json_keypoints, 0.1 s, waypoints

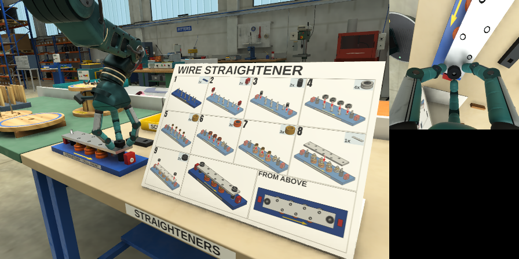R 535 93 73, 6 -3 -100, 91 -42 7, 37, tips 0 -26 152, 23 13 152, -23 13 152. Base. Camera -54 -305 295, 91 29 -28, 29 -96 -5
{"arm": {"points": [527.5, 96.1, 192.4, 509.2, 104.7, 70.8, 560.5, 80.9, 74.6], "thumb": [0.0, -26.3, 152.5], "index": [23.2, 13.4, 152.4], "middle": [-23.3, 13.4, 152.3]}, "base": [0.0, 0.0, 0.000]}

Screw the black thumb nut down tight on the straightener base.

{"arm": {"points": [527.2, 91.2, 193.4, 507.4, 85.3, 71.8, 562.0, 101.9, 75.6], "thumb": [0.0, -26.6, 152.5], "index": [23.6, 13.5, 152.7], "middle": [-23.7, 13.6, 152.5]}, "base": [0.1, 0.0, 0.001]}
